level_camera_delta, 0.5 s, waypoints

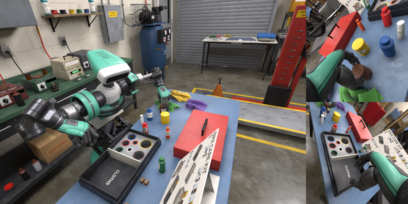R -303 457 491, 0 100 0, 96 0 27, 36, tips 15 22 124, 23 72 125, 6 72 125, -10 40 66, -22 39 59. L 39 597 998, 0 100 0, -42 0 91, 41, tips 15 -19 124, 23 -74 125, 6 -75 125, -9 -40 58, -21 -40 53. Base. Camera 663, -3 49 87, 100 5 0

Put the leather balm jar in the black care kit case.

R500500500500500500501i500500500m500500500r500500499l501500499 L500476500500500500485t501483497i499508498m500508498r499497498l500498498 B500500500
